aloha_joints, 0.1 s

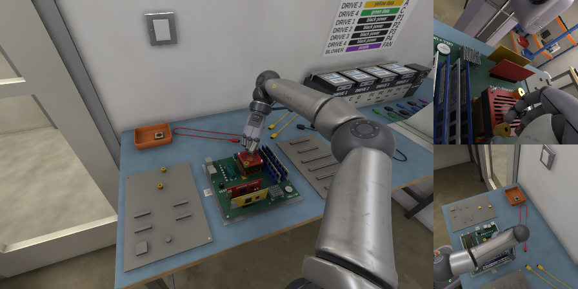R joints 126 58 44 63 143 107 57, 443 -359 58, 0 0 -100, -54 84 -1, 11, tips 15 23 90, 15 56 91, 6 37 57, -8 35 51. Torso joints 651. Base. Head -30 42. Camera 124 -44 475, 64 -37 -67, -50 -87 0
[2.202, 1.020, 0.759, 1.103, 2.493, 1.865, 1.000, 0.13, 0.015, 0.023, 0.090, 0.015, 0.056, 0.091, 0.006, 0.037, 0.057, -0.008, 0.035, 0.051, 0.651, 0.000, 0.000, 0.000, -0.525, 0.732]

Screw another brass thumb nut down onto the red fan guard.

[2.179, 0.866, 0.698, 1.081, 2.351, 2.023, 0.445, 0.14, 0.015, 0.022, 0.090, 0.014, 0.056, 0.091, 0.005, 0.037, 0.062, -0.008, 0.034, 0.054, 0.651, 0.000, 0.000, 0.000, -0.527, 0.732]
